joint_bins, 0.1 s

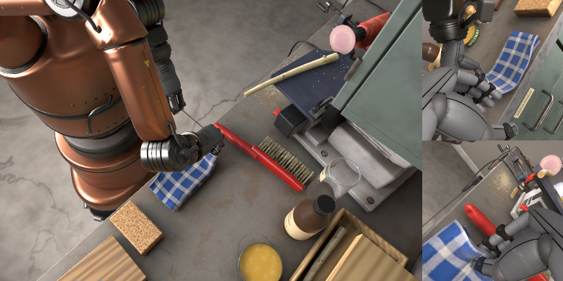R joints -36 74 -47 87 -90 -67 42, 506 46 934, 1 15 -99, 2 99 15, 2, tips 13 24 104, 19 39 104, 3 38 105, -11 38 102. L joints -37 35 -19 142 22 -26 -20, 372 34 993, -3 0 -100, -96 27 3, 32, tips 13 -17 104, 18 -62 105, 3 -61 105, -11 -62 102. Torso joints 207. Camera 725 -238 1630, -28 38 -88, 73 68 6

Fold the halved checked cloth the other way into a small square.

141 125 131 130 128 116 117 1 128 128 128 128 128 128 128 128 128 128 128 128 128 128 128 128 128 128 128 101 128 128 128 128 128 128 128 128 128 128 128 128 128
